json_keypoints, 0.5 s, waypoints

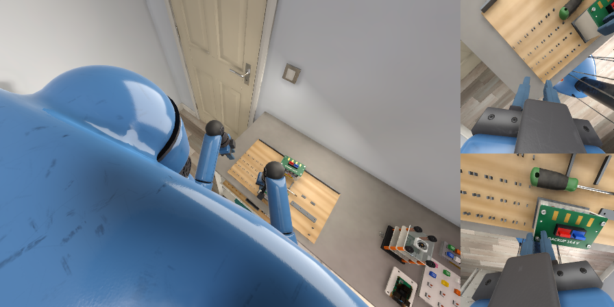R 362 64 97, 0 0 -100, 37 -93 0, 16. L 377 293 155, 20 -26 -95, -78 -62 0, 30. Base. Camera 79 43 874, 36 32 -88, 66 -75 0
{"right": {"points": [362.1, 64.4, 217.1, 355.4, 80.9, 97.1, 368.6, 47.9, 97.1]}, "left": {"points": [353.1, 323.6, 268.6, 357.4, 277.3, 155.2, 396.9, 308.5, 155.1]}, "base": [0.0, 0.0, 0.000]}

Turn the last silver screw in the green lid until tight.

{"right": {"points": [361.7, 64.3, 217.5, 343.9, 64.4, 97.5, 379.4, 64.0, 97.5]}, "left": {"points": [353.4, 324.1, 268.6, 357.7, 277.7, 155.1, 397.2, 309.0, 155.1]}, "base": [-0.6, -0.5, 0.000]}
